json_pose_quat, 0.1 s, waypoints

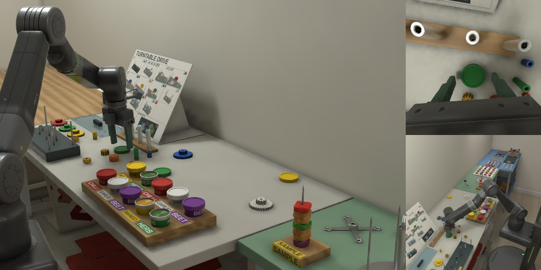R 515 434 31, 7 2 -100, 34 -94 0, 74. Base. Camera -24 -1276 629, 42 85 -31, 89 -45 -2
{"arm": {"position": [0.515, 0.434, 0.031], "rotation": [0.005, -0.984, -0.175, -0.035], "gripper": 0.074}, "base": [0.000, 0.000, 0.000]}

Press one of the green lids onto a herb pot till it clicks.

{"arm": {"position": [0.515, 0.435, 0.014], "rotation": [0.006, -0.983, -0.178, -0.033]}}
